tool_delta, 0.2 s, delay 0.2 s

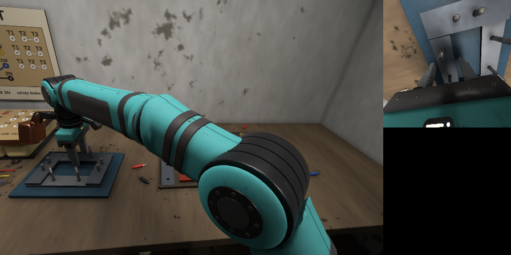R -341 428 531, 0 100 0, 6 0 -100, 56. Camera 465, 3 48 87, 100 -7 0

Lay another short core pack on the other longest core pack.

R501499465
